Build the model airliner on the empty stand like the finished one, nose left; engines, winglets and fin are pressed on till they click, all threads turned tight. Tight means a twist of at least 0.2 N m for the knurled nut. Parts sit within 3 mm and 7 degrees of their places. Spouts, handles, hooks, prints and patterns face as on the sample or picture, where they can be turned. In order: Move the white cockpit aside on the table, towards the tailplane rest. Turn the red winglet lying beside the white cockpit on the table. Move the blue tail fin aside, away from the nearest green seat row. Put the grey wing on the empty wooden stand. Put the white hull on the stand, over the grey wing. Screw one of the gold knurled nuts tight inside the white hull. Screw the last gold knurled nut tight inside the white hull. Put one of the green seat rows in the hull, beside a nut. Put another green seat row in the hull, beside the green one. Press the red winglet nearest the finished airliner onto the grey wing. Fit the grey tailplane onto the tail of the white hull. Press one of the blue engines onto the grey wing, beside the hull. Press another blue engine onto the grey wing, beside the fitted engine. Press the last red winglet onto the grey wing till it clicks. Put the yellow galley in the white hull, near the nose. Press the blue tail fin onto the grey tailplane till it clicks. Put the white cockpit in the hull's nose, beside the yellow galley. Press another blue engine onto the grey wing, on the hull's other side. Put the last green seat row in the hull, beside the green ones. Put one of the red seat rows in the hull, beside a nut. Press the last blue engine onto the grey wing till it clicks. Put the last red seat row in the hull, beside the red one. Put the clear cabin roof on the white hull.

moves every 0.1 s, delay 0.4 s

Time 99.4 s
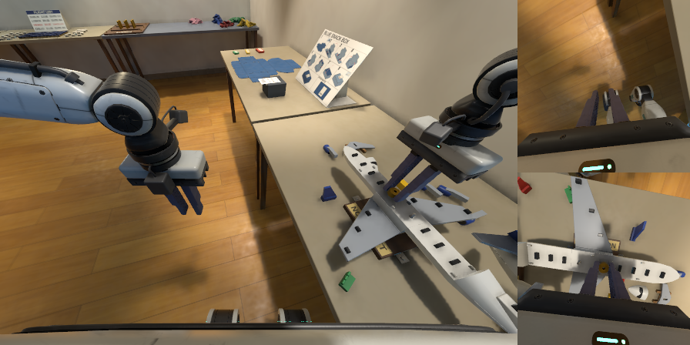C549 R577593310500600500494500600022e625525252 L453598302500600500600500497025e385510280 E500549

R500500500501555500500
R500500500501555500500
R500500500500555500500e500497499
R500500500500555500500
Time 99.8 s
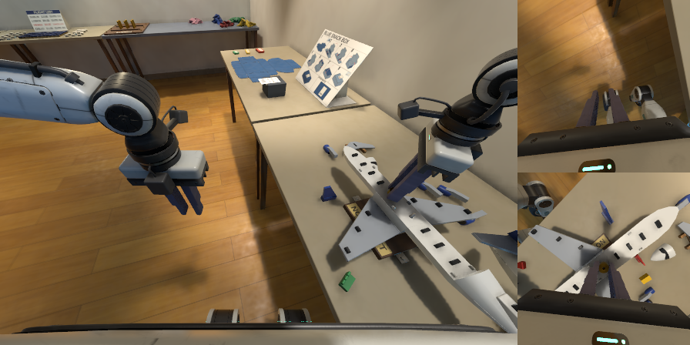C549 R577593310500600500571500570022e625524252 L453598302500600500600500497025e385510280 E500549

R500500500500555500500
R500500500500555500500
R500500500500555500500e500497499
R500500500500556500500
